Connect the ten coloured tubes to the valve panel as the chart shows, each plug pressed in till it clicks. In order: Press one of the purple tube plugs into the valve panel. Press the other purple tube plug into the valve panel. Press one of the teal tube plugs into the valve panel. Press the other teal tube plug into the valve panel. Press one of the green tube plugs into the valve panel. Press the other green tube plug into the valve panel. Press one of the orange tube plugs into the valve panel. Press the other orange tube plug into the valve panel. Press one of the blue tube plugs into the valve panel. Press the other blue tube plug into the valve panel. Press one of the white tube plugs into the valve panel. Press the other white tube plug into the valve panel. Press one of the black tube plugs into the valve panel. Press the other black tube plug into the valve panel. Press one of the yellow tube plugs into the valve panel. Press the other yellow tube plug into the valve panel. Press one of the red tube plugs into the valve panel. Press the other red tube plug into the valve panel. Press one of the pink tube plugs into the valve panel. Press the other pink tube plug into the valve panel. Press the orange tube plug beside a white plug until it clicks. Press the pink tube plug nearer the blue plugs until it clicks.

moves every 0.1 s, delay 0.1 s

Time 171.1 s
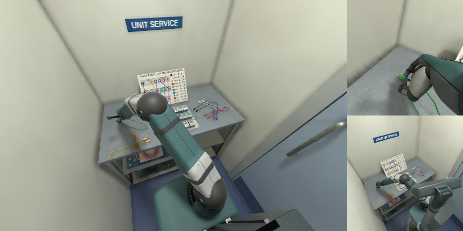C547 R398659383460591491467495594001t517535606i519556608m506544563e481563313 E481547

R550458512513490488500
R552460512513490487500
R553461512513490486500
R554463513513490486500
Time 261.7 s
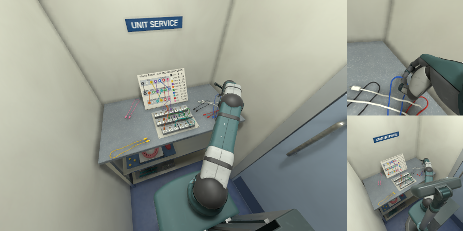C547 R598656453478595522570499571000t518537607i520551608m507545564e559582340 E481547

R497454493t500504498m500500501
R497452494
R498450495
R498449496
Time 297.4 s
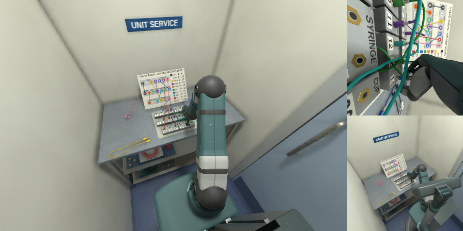C547 R531672418547574548435493576001t517535607i519557608m507545563e528557329 E481547

R498501497496503504500
hold
hold
hold
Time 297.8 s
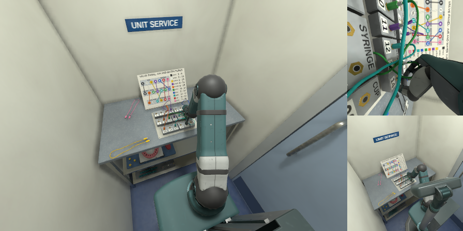C547 R530672417545578543438493578001t517535607i519557608m507545563e528556328 E481547

Rt502512493i502487492m500500501
R500502499t503519488i504481487
R500503499t504522485i504479484
R500505498
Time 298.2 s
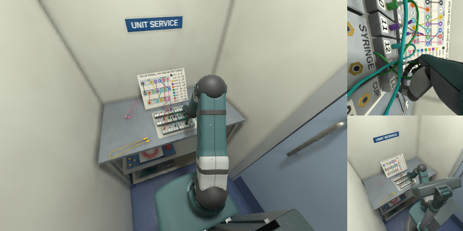C547 R530672418545578543438493578001t516535606i520557609m506545564e528556328 E481547

R500506499i504478484m500500499
R500507499
R500509499
R500510499
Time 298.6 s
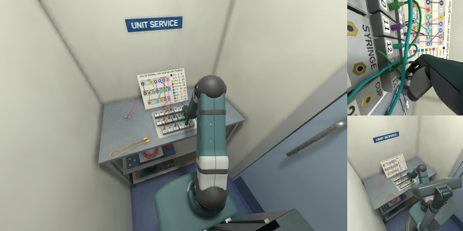C547 R530673418545578543438493578001t517536606i518558609m506545563e528556329 E481547

R500510498
R500509499
hold
hold
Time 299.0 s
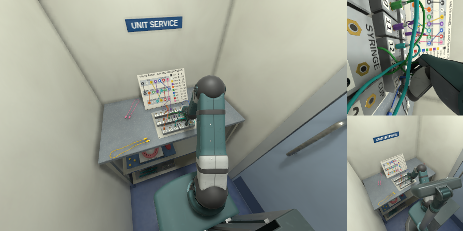C547 R530674418545578543438492578001t517536606i518558609m506545563e528557330 E481547

hold
hold
hold
hold
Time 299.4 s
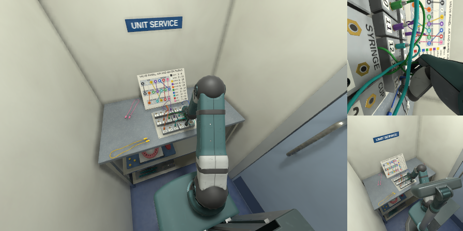C547 R530674418545578543438492578001t517536606i518558609m506545563e528557330 E481547

R500503499
R500501499499500500500t504521487
R500500499t503515491i504484488m500499502
Rt502503499i501497495m500499506
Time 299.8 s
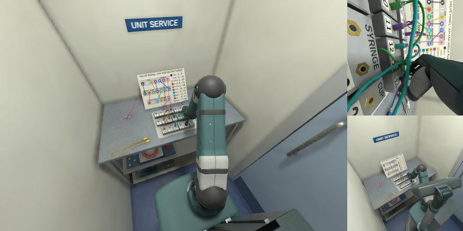C547 R530674417545579543438493578000t517536606i518558609m506545563e528557329 E481547

Rt501494501i500507498m500499510
R500500499t501491502i499508498m500500510
Rt500490503i499509500m500500508
Rt500495500i499504501
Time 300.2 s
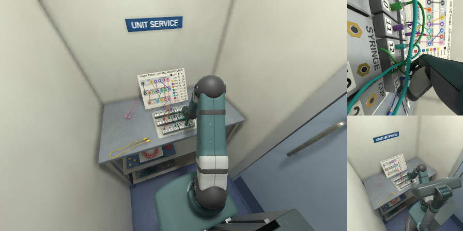C547 R530674417545579543438493578009t518530607i518564607m507544572e528557329 E481547

Rt500499499m499501505
Rt500501498i500499500m499501504
hold
hold
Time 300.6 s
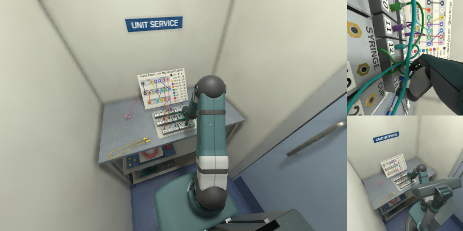C547 R530674417545578543438493578013t518528607i517566608m506543575e528556329 E481547

hold
R495491495500499500500
R489478489500498500500
R487462487500498500500
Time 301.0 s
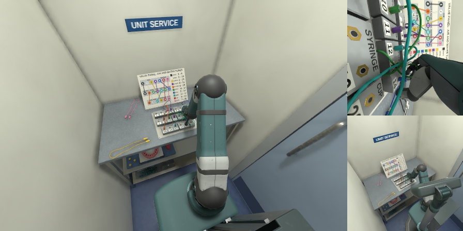C547 R529671415544578543437493577012t517528606i517566608m506544577e527555327 E481547

R489451489500498500500
R494442494m500500498
R499438498499501501500
R507438499498508508500
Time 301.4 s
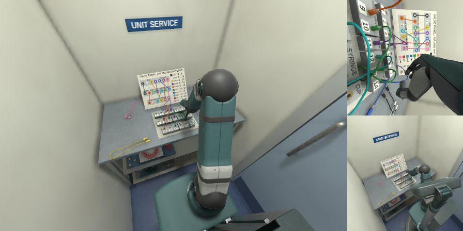C547 R525650412543578545435492576012t517528606i517566608m506544576e527544312 E481547

R514445498497516516500m500500499
R521464496496524524500
R526483495495529529500
R529499495495532530500
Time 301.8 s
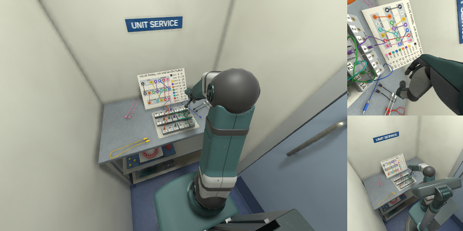C547 R531632410530590531460482590012t517528606i517566608m506544575e529537298 E481547

R530510494496533530500
R530527493498533529500
R528543493499532527500
R526555494499529524500
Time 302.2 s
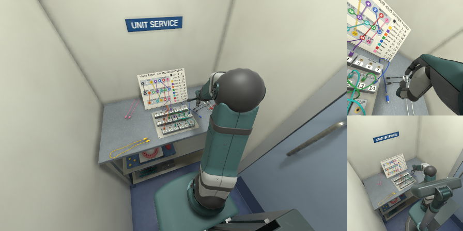C547 R541639407500598519514482597012t517528606i517566608m506544575e532537299 E481547

R523561493500526521500
R521563493500525520500
R520560493501523518500
R517548494501519514500
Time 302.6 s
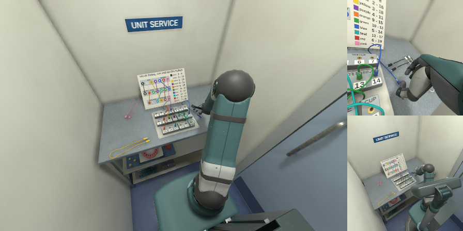C547 R549664404477595522553493584012t517528606i517566608m506544575e537545313 E481547

R512534495501513510500
R507517497500507505500
hold
hold
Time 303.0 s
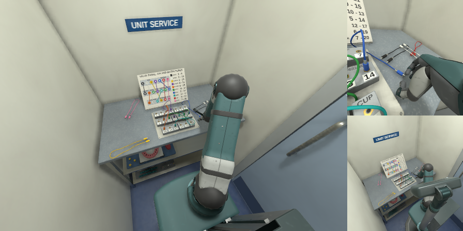C547 R552676403469591527567501575012t517528606i517566608m506544575e542553323 E481547

hold
R501504511
R501509522500499500500
R501513528
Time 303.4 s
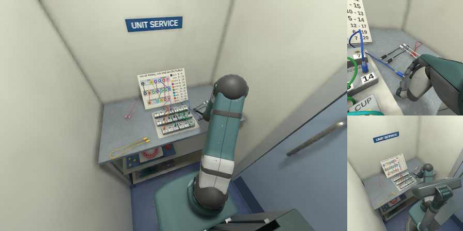C547 R553677406469591527566500575012t517528606i517566608m506544575e542553324 E481547

R501515526500499500500
R501516516
R500517506
R500511501
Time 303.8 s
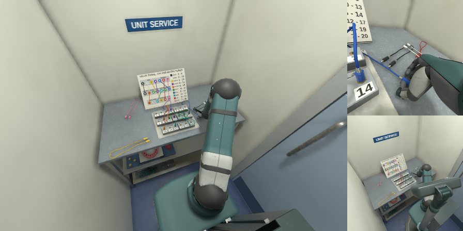C547 R553683414469591526565501576012t517528606i517566608m506544575e543561331 E481547

hold
hold
Rt500505500i500495500
hold
hold
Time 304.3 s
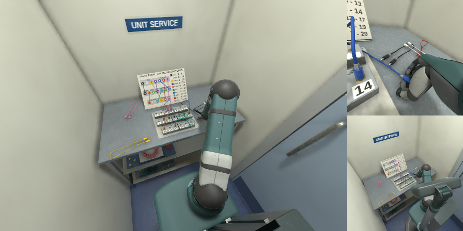C547 R553685415469591526565501576011t517528606i517565608m506544574e543563333 E481547

Ri501495500
Rt500501500i501495500
Rt500501500i501495500
Rt500502500i500495500
